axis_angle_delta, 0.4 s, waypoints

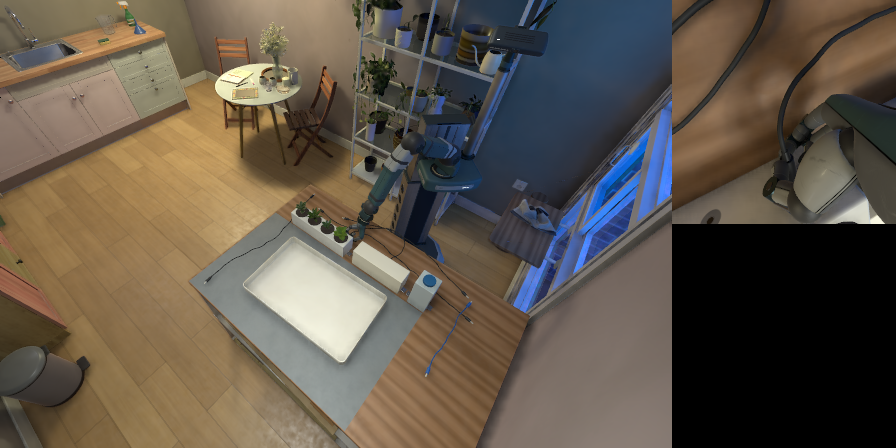R 299 -535 854, -8 -83 -55, 44 47 -77, 0, tips 19 35 105, 19 56 107, 7 43 66. Base. Camera 1271 -689 2159, -63 6 -77, 7 100 2

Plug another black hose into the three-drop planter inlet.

position: 0.8 -0.8 0.2; rotation: -0.71 -0.46 0.52 0.7; thumb: 0.1 1.5 -0.8; index: 0.3 -1.5 -0.9; middle: 0.0 0.1 -0.3
base: 0.0 0.0 0.0
